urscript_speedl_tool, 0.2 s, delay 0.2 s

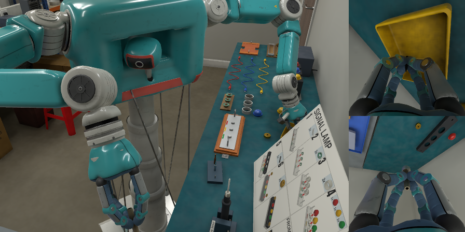R -69 381 293, 29 83 -47, 80 -48 -36, 5, tips 0 -9 123, 8 0 124, 0 10 123, -10 0 123. L 488 657 900, 41 89 -18, -91 42 0, 2, tips 0 7 124, 8 0 123, 0 -8 123, -8 0 123. Base. Camera 1489, 0 54 84, 100 1 0

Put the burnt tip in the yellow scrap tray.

speedl(in_tool([0.000, 0.000, 0.000, 0.00, 0.00, 0.00]), a=5) # right
rq_move(255) # right
set_thumb([0.000, 0.000, 0.000]) # right
set_index([0.000, 0.000, 0.000]) # right
set_middle([0.000, 0.000, 0.000]) # right
set_ring([0.000, 0.000, 0.000]) # right
speedl(in_tool([0.000, 0.000, 0.000, 0.00, 0.00, 0.00]), a=5) # left
rq_move(255) # left
set_thumb([0.000, 0.000, 0.000]) # left
set_index([0.000, 0.000, 0.000]) # left
set_middle([0.000, 0.000, 0.000]) # left
set_ring([0.000, 0.000, 0.000]) # left
set_base([0.000, 0.000, 0.00])
